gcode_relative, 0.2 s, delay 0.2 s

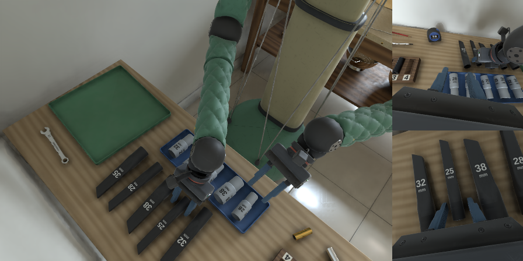R 839 124 19, 45 0 -89, 0 -100 0, 46. L 699 269 142, 80 -17 -58, -21 -98 0, 45. Camera 1034 328 837, -42 -36 -83, -69 72 4

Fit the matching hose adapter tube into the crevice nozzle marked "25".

T1 G91 G1 X0.0 Y-0.1 Z0.5 A0.0 B0.0 C0.0 S0.0
